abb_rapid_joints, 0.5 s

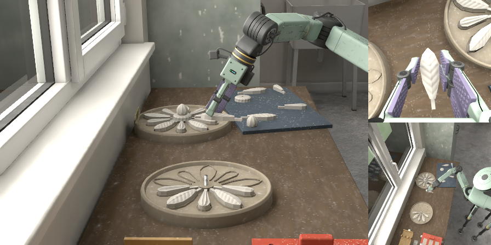R joints 46 104 -74 119 -96 82 73, 728 146 127, 48 14 -87, 8 -99 -11, 34. Torso joints 618. Base. Camera 268 1576 582, 34 -89 -31, -94 -35 -3
MoveAbsJ [45.7,104.0,-73.7,118.6,-95.7,82.1,73.4], vmax, fine, tool0;
g_MoveTo 34.0;
Set_torso [618.3];
Set_base [0.0,0.0,0.0];

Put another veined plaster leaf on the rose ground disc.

MoveAbsJ [19.3,106.5,-81.6,101.4,-98.2,82.3,87.9], vmax, fine, tool0;
g_MoveTo 24.4;
Set_base [0.0,0.1,0.0];
